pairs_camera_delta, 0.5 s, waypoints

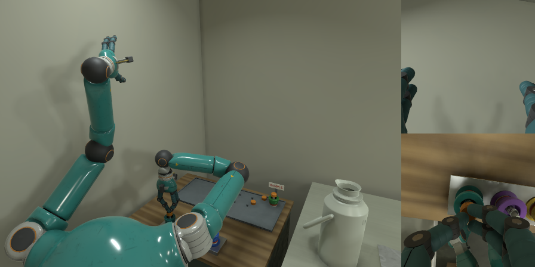R -138 323 1072, 4 94 33, 93 8 -35, 0, tips 0 -8 145, 12 7 147, -12 7 147. L -304 -268 897, -6 -40 92, 16 90 40, 126, tips 0 75 145, 12 -74 147, -12 -74 147. Base. Camera 756, -5 -94 -33

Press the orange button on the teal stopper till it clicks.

R: position x=+0 y=+15 z=+4 rotation rx=+0.0 ry=-0.4 rz=-0.6 thumb thumb_x=+0 thumb_y=+12 thumb_z=-5 index index_x=+0 index_y=-11 index_z=-4 middle middle_x=+0 middle_y=-10 middle_z=-4 | L: position x=+0 y=+0 z=+0 | base forward=+0 left=+0 turn_left=+0.0
